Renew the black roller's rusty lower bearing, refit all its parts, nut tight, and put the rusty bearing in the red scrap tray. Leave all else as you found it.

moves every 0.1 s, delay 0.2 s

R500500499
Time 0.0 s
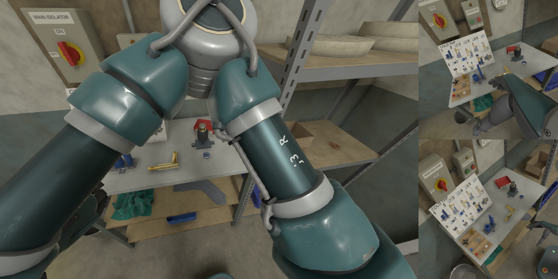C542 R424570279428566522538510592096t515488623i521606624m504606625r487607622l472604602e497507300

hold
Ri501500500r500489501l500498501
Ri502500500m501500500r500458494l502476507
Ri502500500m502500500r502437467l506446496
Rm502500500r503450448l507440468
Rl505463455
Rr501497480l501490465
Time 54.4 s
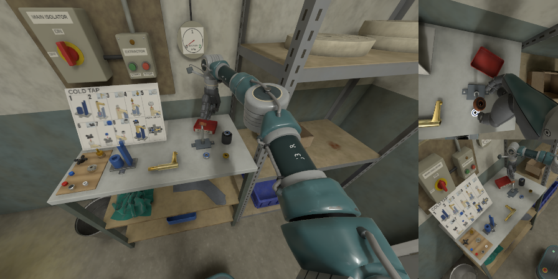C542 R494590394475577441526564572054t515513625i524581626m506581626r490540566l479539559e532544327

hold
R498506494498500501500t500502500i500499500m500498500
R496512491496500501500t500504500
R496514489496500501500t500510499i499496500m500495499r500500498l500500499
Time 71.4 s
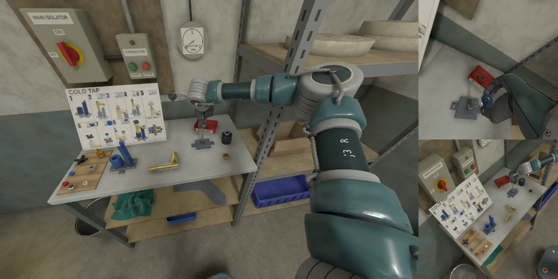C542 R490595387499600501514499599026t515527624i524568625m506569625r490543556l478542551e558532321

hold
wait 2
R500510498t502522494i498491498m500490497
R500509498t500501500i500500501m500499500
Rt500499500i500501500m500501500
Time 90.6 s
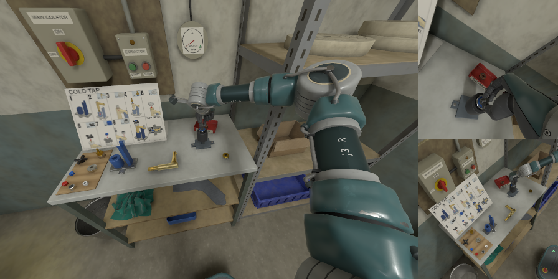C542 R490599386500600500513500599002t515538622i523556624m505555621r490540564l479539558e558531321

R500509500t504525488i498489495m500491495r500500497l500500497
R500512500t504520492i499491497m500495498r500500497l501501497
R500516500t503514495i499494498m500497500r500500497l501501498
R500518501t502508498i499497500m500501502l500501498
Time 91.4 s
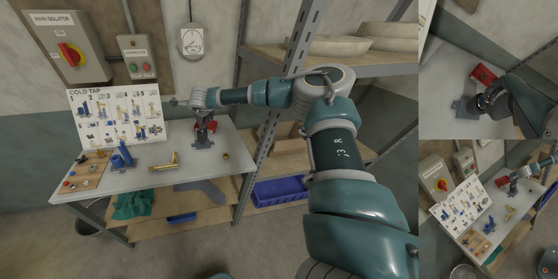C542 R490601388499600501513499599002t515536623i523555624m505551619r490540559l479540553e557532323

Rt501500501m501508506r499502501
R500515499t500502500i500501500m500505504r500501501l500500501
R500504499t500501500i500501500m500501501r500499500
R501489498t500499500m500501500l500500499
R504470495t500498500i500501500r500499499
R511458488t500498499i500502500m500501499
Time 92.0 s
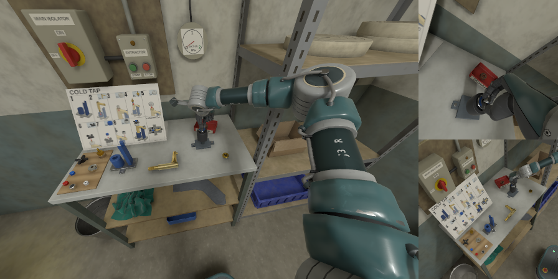C542 R490601388500600500513500599004t515536623i523557624m506553621r490541558l478541553e557532323

R524471476t500498499i500504500m500503500
R535493469t500490501i501511501m500513504r500500503l501498503e540495482
R539510467t500485502i501516501m500520505r500499504e543503481
R536520469m501518505l500499505e541510482
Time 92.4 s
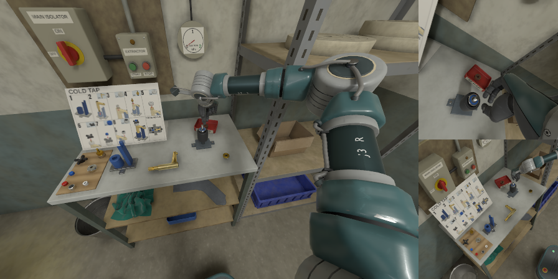C542 R496589382500600500513500599008t515533623i523559624m506553619r490540558l478541552e565527317

R530531473i500508500r500501504l500500504e532516487
R524538477t500497500m500505501r500501504e528525491
R518539482e521528495
R515535486r500500502l500500502e515524496
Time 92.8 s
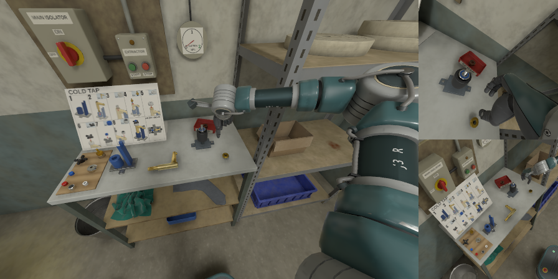C542 R511597370500600500513500599041t515519625i524575625m506574625r490540562l478539557e581530310

R511526489
R507519491
R503509495
R501503498
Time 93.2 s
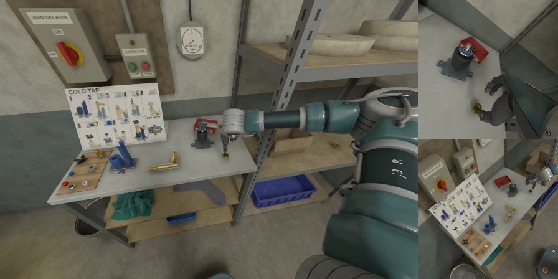C542 R517611364500600500513500599044t515518624i524576625m506576625r490540566l478539559e588539308

hold
hold
hold
R499511498t500503500i500497500m500497500
R498522498t501511499i500496500m500495499l501500499
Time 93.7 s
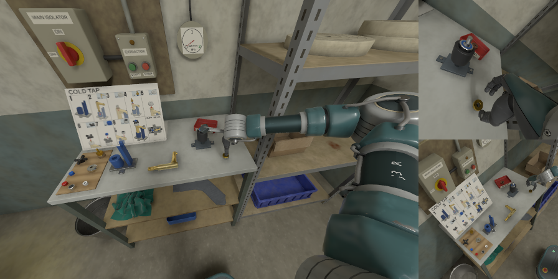C542 R518614363500600500513500599044t515517624i524576625m506576625r490540566l478539560e589541308

R498525498t500502500i500499500m500498500l501500500e498517505
R498519498t501510498i500496499m500495499l500500499e501517503
R500511498t500496500i500500501m500501500l500500501
hold
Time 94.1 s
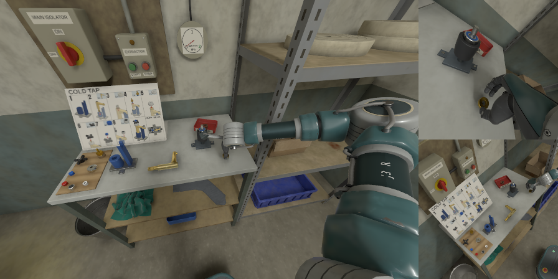C542 R518622363500600499513501599035t515523624i524573625m506573625r490540566l479539559e588544309

Ri500502501
hold
Rt500502500i500495499m500498500
Rt500504500i500493499m500496500l500500499
hold
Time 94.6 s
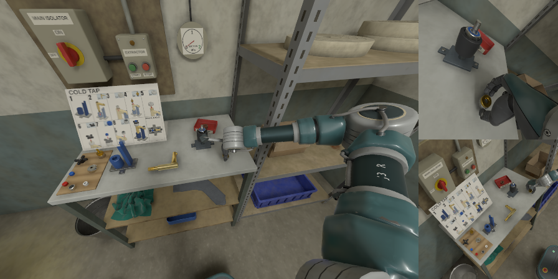C542 R518624362500600500513500599038t515520624i524574626m506573625r490540566l479539560e588547310

Rt500504500i500496500m500496500
Ri500496500m500496500
Rt500503500i500496500m500496500
Rt500503500i500501500m500496500
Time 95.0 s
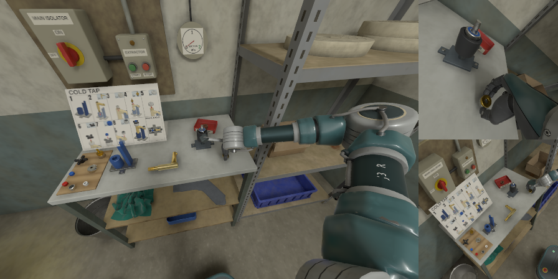C542 R518624362500600500513500599028t515525624i524567625m506569625r490540566l479539559e588547310

Rt500499500i500501500m500499500
Rt500504499i499497499
R499500498t500509498i499494499m500497499r500500497l500500497
Rt500506499i500496499m500498499l501500497
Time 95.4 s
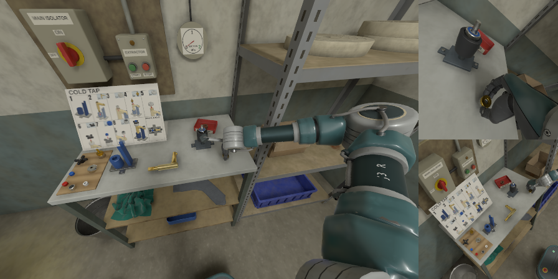C542 R518624363500600500513500599026t515526624i524566625m506566625r490540566l479539559e588547310

Rt501506499m500497499r500500497
Rt501507499i499496499m500496499r500500497l501501498
Rt501508498l500500498
Rt501509498i499495499m500495499r499500497l500500498
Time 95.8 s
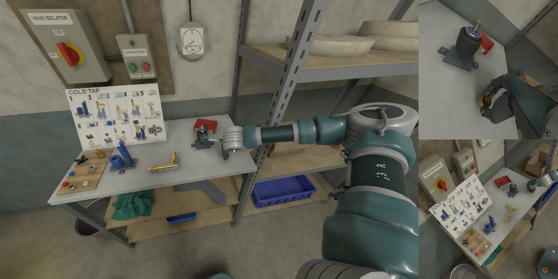C542 R518624362500600500513500599024t515527624i524565625m506566625r491540563l479539557e588547310

R499498499i499494499r499500497l500500498
R499488500l500501498
R498475501
R494463504t501509498m500496498r500501498l500501498
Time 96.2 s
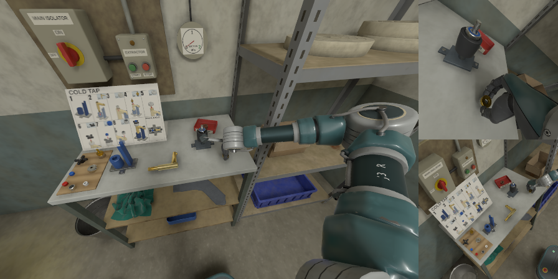C542 R518624362500600500513500599023t515527624i524564625m506565625r490540559l479540554e588547310

R489457508
R485453512
R483452514r500502499l500501499e487478504
R480454516e481478507
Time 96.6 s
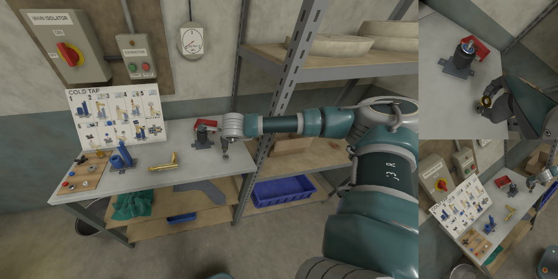C542 R516611364500600500513500599023t515527624i523564626m506565625r490541557l478541552e587542309

R475459519e476481510
R470470524e468485514
R465479528
R466487528
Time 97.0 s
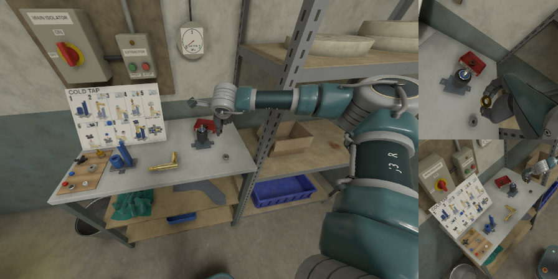C542 R508592372500600499513501599023t515527624i523564626m506565625r490542556l478542551e579533312

R470493524
R477495518t501512497i499494498m500495498
R484496513t501510498m500496499
R491497506t501509498i500495499
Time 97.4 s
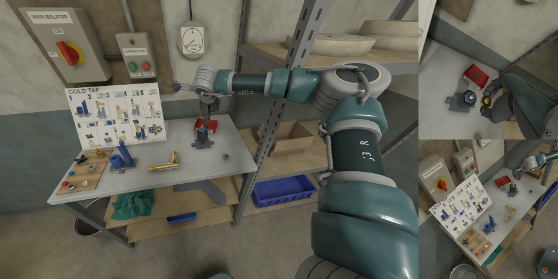C542 R495585383500600499513501599023t515527624i523564626m506565625r490543556l478542551e564530318

R497499501
hold
hold
hold
